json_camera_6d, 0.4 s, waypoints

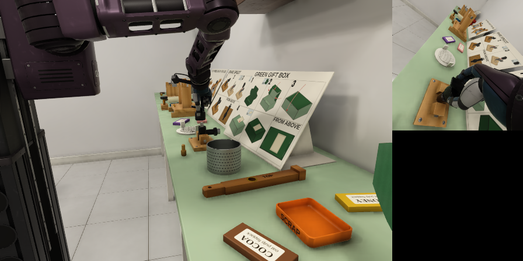R 12 -64 903, 3 97 26, 13 -26 96, 28, tips 13 18 104, 20 58 105, 4 60 105, -8 34 48, -18 34 43. Base. Camera 296, -4 -97 -26
{"arm": {"position": [0.012, -0.064, 0.903], "rotation": [-0.990, -0.002, 0.138, 0.133, -0.260, 0.956], "gripper": 0.028, "thumb": [0.013, 0.018, 0.104], "index": [0.020, 0.058, 0.105], "middle": [0.004, 0.060, 0.105], "ring": [-0.008, 0.034, 0.048], "little": [-0.018, 0.034, 0.043]}, "base": [0.000, 0.000, 0.000]}

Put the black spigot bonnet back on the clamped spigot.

{"arm": {"position": [0.020, -0.058, 0.908], "rotation": [-0.990, 0.001, 0.138, 0.133, -0.261, 0.956], "gripper": 0.013, "thumb": [0.014, 0.038, 0.099], "index": [0.019, 0.050, 0.102], "middle": [0.004, 0.049, 0.101], "ring": [-0.009, 0.034, 0.047], "little": [-0.018, 0.035, 0.043]}, "base": [0.000, 0.000, 0.000]}
